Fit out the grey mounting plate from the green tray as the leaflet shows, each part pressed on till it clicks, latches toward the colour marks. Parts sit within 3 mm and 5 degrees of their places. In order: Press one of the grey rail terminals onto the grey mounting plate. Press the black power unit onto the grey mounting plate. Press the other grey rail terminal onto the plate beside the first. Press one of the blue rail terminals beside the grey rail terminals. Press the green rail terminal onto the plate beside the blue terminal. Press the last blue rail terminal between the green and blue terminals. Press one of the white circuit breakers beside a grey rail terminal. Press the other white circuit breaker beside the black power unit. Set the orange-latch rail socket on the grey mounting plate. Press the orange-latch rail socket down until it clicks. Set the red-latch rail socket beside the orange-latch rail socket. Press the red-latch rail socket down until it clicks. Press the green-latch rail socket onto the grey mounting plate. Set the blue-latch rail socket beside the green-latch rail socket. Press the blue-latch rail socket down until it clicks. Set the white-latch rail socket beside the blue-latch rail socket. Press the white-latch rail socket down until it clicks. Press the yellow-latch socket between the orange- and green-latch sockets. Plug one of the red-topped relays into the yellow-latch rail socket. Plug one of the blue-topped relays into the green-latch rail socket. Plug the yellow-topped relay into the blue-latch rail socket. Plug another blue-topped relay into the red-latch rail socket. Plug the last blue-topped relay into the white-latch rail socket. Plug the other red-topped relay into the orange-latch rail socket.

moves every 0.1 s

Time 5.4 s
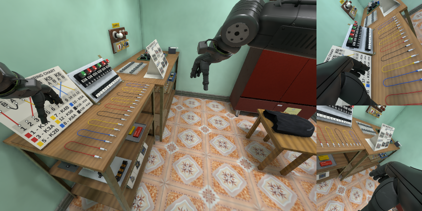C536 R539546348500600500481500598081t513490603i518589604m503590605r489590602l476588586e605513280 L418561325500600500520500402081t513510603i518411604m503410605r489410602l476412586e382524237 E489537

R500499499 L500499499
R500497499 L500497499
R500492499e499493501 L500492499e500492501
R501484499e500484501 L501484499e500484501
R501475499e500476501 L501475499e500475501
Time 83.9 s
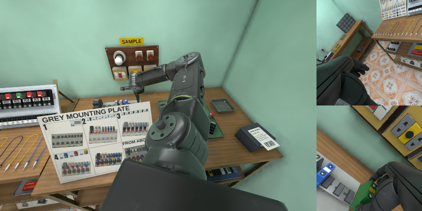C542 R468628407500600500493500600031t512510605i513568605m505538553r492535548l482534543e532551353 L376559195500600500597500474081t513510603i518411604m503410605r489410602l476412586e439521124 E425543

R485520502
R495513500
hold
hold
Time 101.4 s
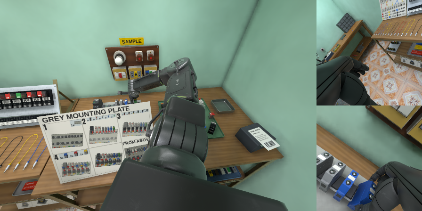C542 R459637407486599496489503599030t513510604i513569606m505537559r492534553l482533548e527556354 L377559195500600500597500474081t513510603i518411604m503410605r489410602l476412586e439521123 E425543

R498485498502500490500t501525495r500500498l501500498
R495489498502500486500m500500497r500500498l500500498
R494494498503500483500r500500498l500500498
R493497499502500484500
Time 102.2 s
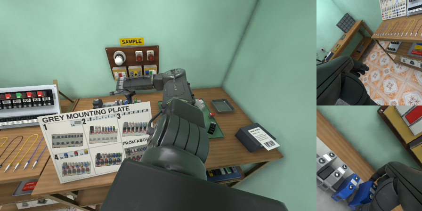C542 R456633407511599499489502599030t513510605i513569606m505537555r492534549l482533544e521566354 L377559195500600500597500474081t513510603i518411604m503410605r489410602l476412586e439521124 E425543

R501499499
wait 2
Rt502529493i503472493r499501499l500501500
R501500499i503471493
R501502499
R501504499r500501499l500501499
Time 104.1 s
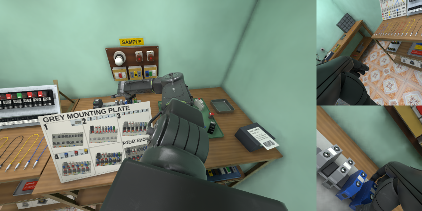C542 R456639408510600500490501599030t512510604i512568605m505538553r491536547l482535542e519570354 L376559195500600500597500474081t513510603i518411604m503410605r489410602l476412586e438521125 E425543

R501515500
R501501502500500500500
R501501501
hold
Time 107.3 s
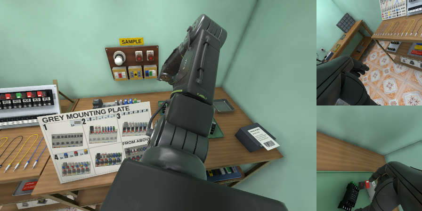C542 R541619405519596480570501572040t512503604i512575605m505537562r492534555l482533550e537524346 L376559195500600500597500474081t513510603i518411604m503410605r489410602l476412586e439521124 E425543

R577501498497523496500
R576502498496523496500
R572503498496521496500
R564505499497519497500
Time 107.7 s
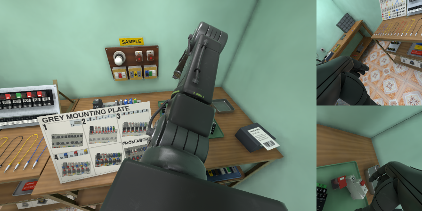C542 R564620404517594471585501552040t512503604i512575605m505537562r492534555l482533550e539527347 L376559195500600500597500474081t513510603i518411604m503410605r489410602l476412586e438521124 E425543

R548509499498514497500
R532513499499509498500
R517511499
R508507499500502499500
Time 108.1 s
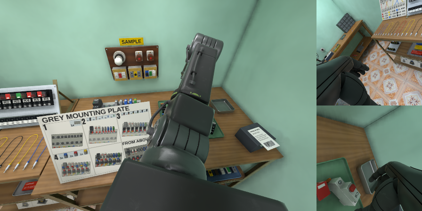C542 R574624404515593468590500543040t512503604i512575605m505537562r492534555l482533550e539534348 L376559195500600500597500474081t513510603i518411604m503410605r489410602l476412586e438521124 E425543

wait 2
R501499499
hold
R501502499500499500500t500506500i500495500
R501508499500498500500t500511500i500489500
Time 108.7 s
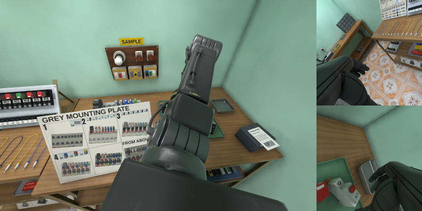C542 R574624404516593468590500543039t512504604i512574605m505537562r492534555l482533550e539535349 L376559195500600500597500474081t513510603i518411604m503410605r489410602l476412586e438521124 E425543

R502515500t500512500i500488500
R502521500t501500500i500499500
R501523500t501507499i501493499m500500499r500500499
R501521499t500499500i500497500m500499500r500500501
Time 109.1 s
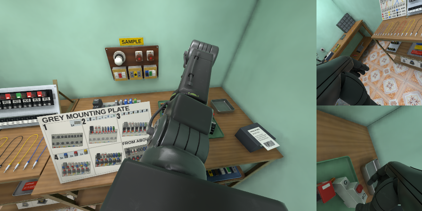C542 R575630404516593468590500544026t513513604i513565605m505537562r492534555l482533550e538540350 L376559195500600500597500474081t513510603i518411604m503410605r489410602l476412586e438521124 E425543

R500515499t500503500i500496500m500499500
Rt500504500i500496500m500500501r500500501
R501503499t501516497i502485496m500500498r500500498l501500499
Rt499500500i500499500m500501500r500500499l500500501
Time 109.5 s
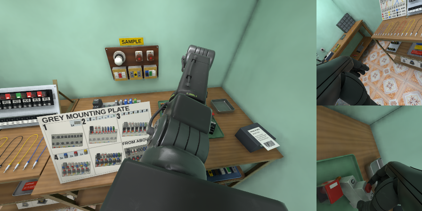C542 R575634404516593468590500544014t513520604i513557605m505536562r492534555l482533549e537543351 L376559195500600500597500474081t513510603i518411604m503410605r489410602l476412586e438521124 E425543

Rt499498501i499504501
Ri498508502r500500501l500500501
Rt500501500i499499500
Rt500506500i500495500
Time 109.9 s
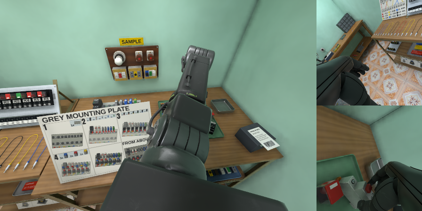C542 R575634404516593468590500544018t512518605i512560605m505537562r492534555l482533550e537543351 L376559195500600500597500474081t513510603i518411604m503410605r489410602l476412586e438521124 E425543

Rt500506500i500494500
Rt500505500i500495500
Rt500504500i500494500
Rt500504500i501494500
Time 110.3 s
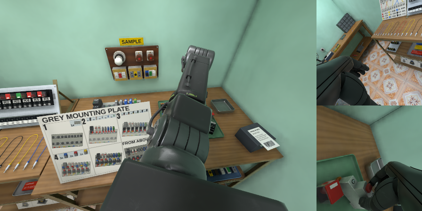C542 R575634404516593468590500544008t513524605i513553606m505537562r492534556l482533550e537543351 L376559195500600500597500474081t513510603i518411604m503410605r489410602l476412586e438521124 E425543

Rt500499500i501496500
Rt501510497i502490496m500500499r500500499l500500499
Rt502520493i503481492m500500497r500500497l501500498
Rt503528488i504476488
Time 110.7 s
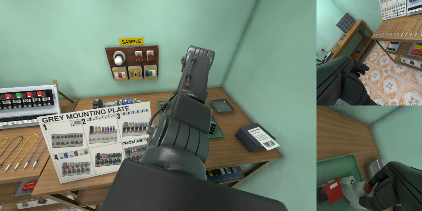C542 R575634404516593468590500544006t513525604i513550605m505537561r492534554l482533549e537543351 L376559195500600500597500474081t513510603i518411604m503410605r489410602l476412586e438521124 E425543

R500498498m500500497l501500498
R501493498m500500497r500500498l501500498
R501486498t503526489i504475488r500500498
R501475499m500500497r500500498l500500498
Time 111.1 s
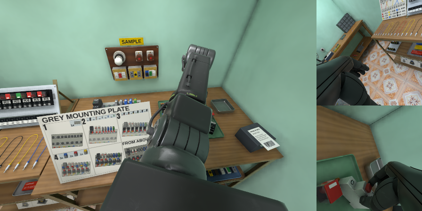C542 R575633404516593468590500544005t513526604i514551605m505537557r492534552l483533547e538542351 L376559195500600500597500474081t513510603i518411604m503410605r489410602l476412586e438521124 E425543

R500466499
R498457499501498500500m500500498r500500498l500500498
R494454498501495499500m500500498r500500498
R481463497502486497500
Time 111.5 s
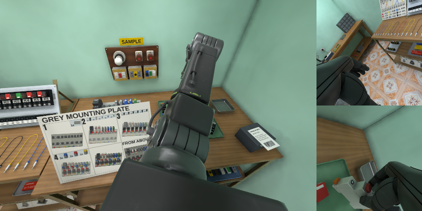C542 R574621404517593469589499546005t513526604i514551605m505537555r492534550l482533545e540532348 L376559195500600500597500474081t513510603i518411604m503410605r489410602l476412586e438521124 E425543

R466478495504476494500
R454490494505469493500t504526489m500501498r500501499l500501499
R448496494506465493500
R446498493507464494500e490477493
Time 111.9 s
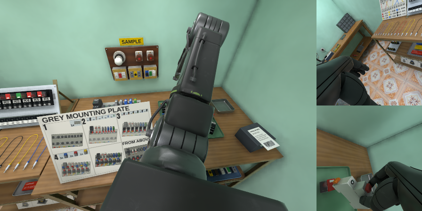C542 R562615404532593481571490569006t513526604i514551605m505538553r492534548l482534544e537520345 L376559195500600500597500474081t513510603i518411604m503410605r489410602l476412586e438521124 E425543

R447499493507463496500
R448500492507463497500r499501499l500501499
R449500493507463498500
R449499493506463499500
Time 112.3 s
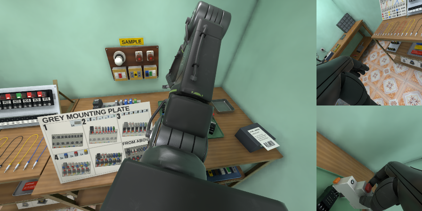C542 R546615402540591503537481591006t513526604i514551605m505538552r491535548l482535543e535516343 L376559195500600500597500474081t513510603i518411604m503410605r489410602l476412586e438521124 E425543

R448499493506463499500
R449500493505463500500
R450500494504463500500
R450499494503462501500
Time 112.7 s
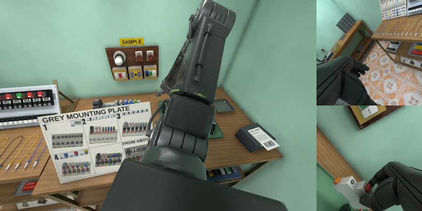C542 R531615402537590522502476597006t513526604i514551605m505538552r491535547l482535543e537515342 L376559195500600500597500474081t513510603i518411604m503410605r489410602l476412586e439521124 E425543

R451499495501462501500
R451499495500462501500
R451499495499462500500
R451499496498462499500
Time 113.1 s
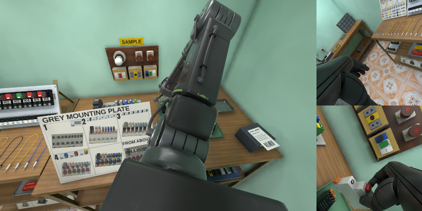C542 R512615400522590537458475587006t513526604i514551605m505538552r491535547l482535543e540516341 L376559195500600500597500474081t513510603i518411604m503410605r489410602l476412586e438521124 E425543

R451499496497462498500e505506501
R452499497497462497500e504508502
R452499497496463496500
R452499497496463495500
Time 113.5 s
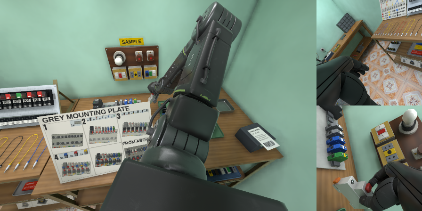C542 R495615399509591540425480563006t513526604i514551605m505538552r491535547l482535543e541517341 L376559195500600500597500474081t513510603i518411604m503410605r489410602l476412586e439521124 E425543

R452498498496463494500
R452498498497463493500
R452498498497464492500
R455498498498466492500
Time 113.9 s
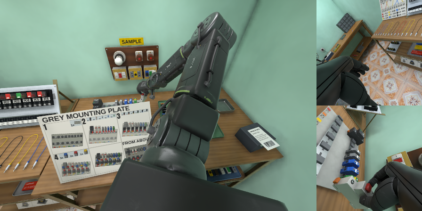C542 R479615398500593538405489528006t513526604i514551605m505538552r491535547l482535543e542523344 L376559195500600500597500474081t513510603i518411604m503410605r489410602l476412586e439521124 E425543

R458498498499469492500
R462498498500472493500t505526489i504476488r500501499
R467498498500476494500
R478498498500484496500
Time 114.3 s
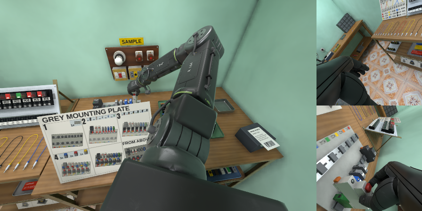C542 R466615398496593536400498496006t514526604i514551605m505538552r491536547l482535543e539531348 L376559195500600500597500474081t513510603i518411604m503410605r489410602l476412586e439521124 E425543

R489498498500491498500
hold
hold
hold
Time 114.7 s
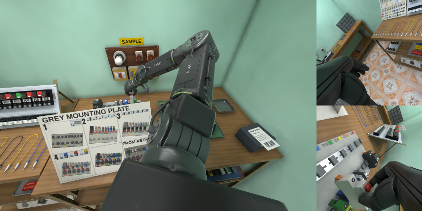C542 R463615398495593535401500488006t515526604i514551605m505538552r491536547l482535543e538534349 L376559195500600500597500474081t513510603i518411604m503410605r489410602l476412586e439521124 E425543

hold
B503501500
B513505500
B526511500
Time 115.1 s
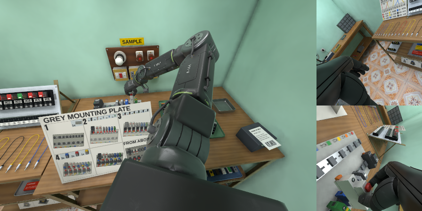C542 R462615398494593535401499488006t515526604i514551605m505538552r491536547l482535543e537534349 L376558195500600500597500474081t513510603i518411604m503410605r489410602l476412586e438521124 E425543

Rt501526489 B539517500
R494500498 B548520500
B552522499
B551521499
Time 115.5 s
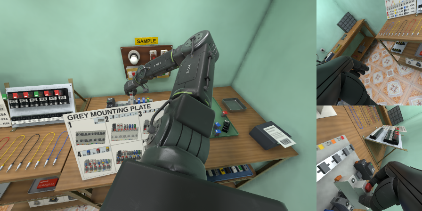C542 R463615398495593535401500488006t514526604i514551605m505538552r491536547l482535543e541534350 L376560195501600500597499474081t513510603i518411604m503410605r489410602l476412586e443521124 E425543

B546519500
B538515500
B525511500
B511505500
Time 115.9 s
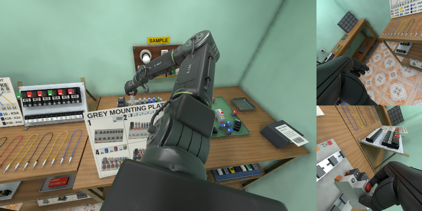C542 R464615398496593535401500488006t514526604i514551605m505538552r491536547l482535543e540534349 L377559195501600500597499474081t513510603i518411604m503410605r489410602l476412586e441521123 E425543

hold
hold
hold
R498500500
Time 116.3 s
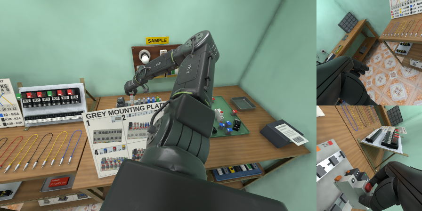C542 R462615398495593535401499488006t514526604i514551605m505538552r491536547l482535543e537534349 L376559195500600500597500474081t513510603i518411604m503410605r489410602l476412586e438521123 E425543

hold
hold
hold
hold
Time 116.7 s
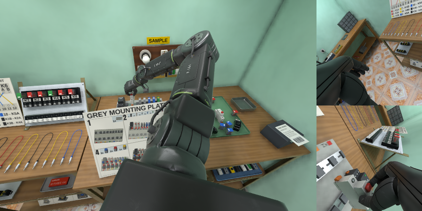C542 R463615398495593535401499488006t514526604i514551605m505538552r491536547l482535543e538534349 L376559195500600500597500474081t513510603i518411604m503410605r489410602l476412586e439521124 E425543

hold
hold
hold
R500501503
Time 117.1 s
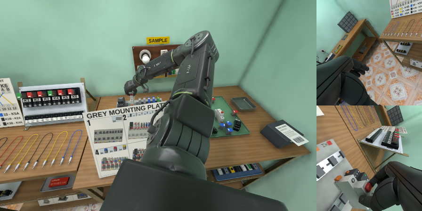C542 R463615398495593535401500488006t514526604i514551605m505538552r491536547l482535543e538534349 L376559195500600500597500474081t513510603i518411604m503410605r489410602l476412586e439521124 E425543

R500503508
R500508515
R499513520
R499519522
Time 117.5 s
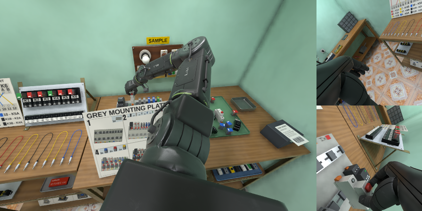C542 R462618403495594535401499488006t514526604i514551605m505538552r491536547l482535543e536538351 L376559195500600500597500474081t513510603i518411604m503410605r489410602l476412586e439521124 E425543

R498524520
R499525514
R500523507
R501515502
